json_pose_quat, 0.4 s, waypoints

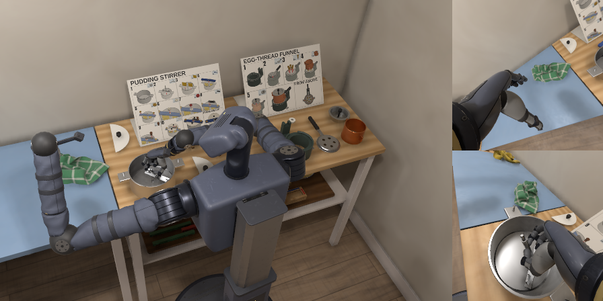R 440 150 73, -21 28 -94, 79 61 0, 2, tips 18 34 106, 19 57 108, 7 45 63, -10 42 56, -22 42 51. L 400 493 332, 0 0 -100, -100 0 0, 96, tips 15 12 123, 21 -106 124, 4 -106 125, -13 -107 122, -28 -104 102. Base. Camera -761 517 1520, 60 -35 -72, -45 -89 6
{"right": {"position": [0.440, 0.150, 0.073], "rotation": [0.161, -0.432, -0.884, -0.080], "gripper": 0.002, "thumb": [0.018, 0.034, 0.106], "index": [0.019, 0.057, 0.108], "middle": [0.007, 0.045, 0.063], "ring": [-0.010, 0.042, 0.056], "little": [-0.022, 0.042, 0.051]}, "left": {"position": [0.400, 0.493, 0.332], "rotation": [0.000, 0.707, -0.708, 0.000], "gripper": 0.096, "thumb": [0.015, 0.012, 0.123], "index": [0.021, -0.106, 0.124], "middle": [0.004, -0.106, 0.125], "ring": [-0.013, -0.107, 0.122], "little": [-0.028, -0.104, 0.102]}, "base": [0.000, 0.000, 0.000]}

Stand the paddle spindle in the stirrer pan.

{"right": {"position": [0.456, 0.130, 0.076], "rotation": [0.206, -0.427, -0.875, -0.100], "gripper": 0.000, "thumb": [0.018, 0.039, 0.104], "index": [0.020, 0.052, 0.105], "ring": [-0.010, 0.041, 0.057], "little": [-0.021, 0.041, 0.051]}}
